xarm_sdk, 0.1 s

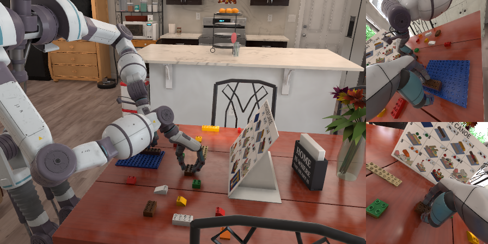R 629 148 802, 0 0 -100, 99 11 0, 25, tips 22 34 153, 34 80 154, 9 80 154. L 387 273 835, 1 0 -100, -77 63 -1, 49, tips 21 -24 153, 34 -94 156, 9 -94 156. Base. Camera 906 -961 1452, -25 90 -36, 96 27 1
right.set_servo_cartesian([629.0, 147.9, 802.4, 180.0, 0.1, 96.5])
right.set_gripper_position(179)
right.move_thumb(22.0, 34.5, 153.0)
right.move_index(33.7, 80.2, 154.3)
right.move_middle(9.1, 79.7, 154.2)
left.set_servo_cartesian([387.3, 273.3, 834.5, -179.6, 0.1, -129.4])
left.set_gripper_position(353)
left.move_thumb(21.1, -24.4, 152.8)
left.move_index(33.5, -93.9, 155.7)
left.move_middle(8.8, -94.5, 156.1)
base.move(0.0, 0.0, 0.0)

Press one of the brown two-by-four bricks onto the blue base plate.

right.set_servo_cartesian([630.2, 147.5, 802.0, 179.8, 0.1, 96.5])
right.set_gripper_position(72)
right.move_thumb(25.8, 69.5, 140.0)
right.move_index(31.3, 62.1, 148.3)
right.move_middle(7.9, 61.4, 146.3)
left.set_servo_cartesian([403.2, 270.2, 845.5, -180.3, 0.1, -129.5])
left.set_gripper_position(337)
left.move_thumb(21.3, -24.5, 152.8)
left.move_index(33.3, -92.2, 154.6)
left.move_middle(8.8, -91.4, 155.1)
base.move(0.0, 0.1, 0.0)
